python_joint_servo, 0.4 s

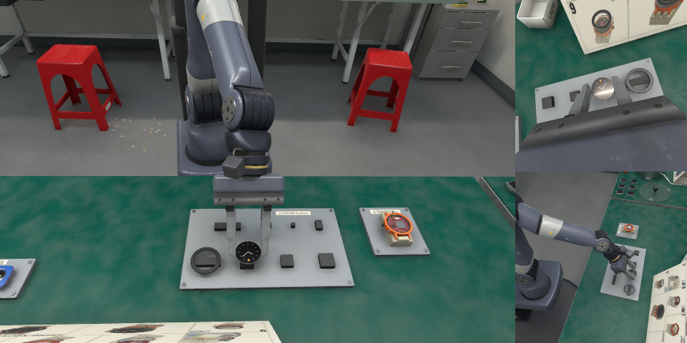R joints -7 16 100 -21 28 -149, 557 27 53, 63 -9 -77, -13 -99 1, 42. Torso joints 284. Camera 861 -35 513, -71 16 -68, 19 98 4
arm.servo_j([-0.130, 0.271, 1.744, -0.374, 0.487, -2.608])
arm.gripper.move(0.042)
torso.move(0.284)

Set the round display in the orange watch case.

arm.servo_j([-0.305, 0.264, 1.671, -0.488, 0.626, -2.394])
arm.gripper.move(0.037)
